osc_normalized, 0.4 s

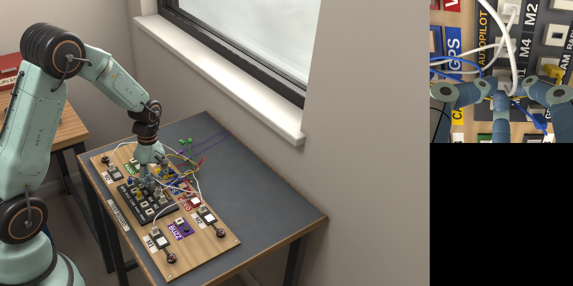R 368 -33 56, -9 -7 -99, -70 71 1, 6, tips 0 -11 145, 9 11 145, -7 4 146. Base. Camera -279 -744 934, 64 46 -61, 58 -81 0

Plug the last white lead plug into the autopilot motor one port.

[-0.004, 0.000, 0.001, 0.274, -0.132, 0.001, 1.00, 0.000, 0.000, 0.000, 0.000, 0.000, 0.000, 0.015, -0.004, -0.005, 0.000, 0.000, 0.000]
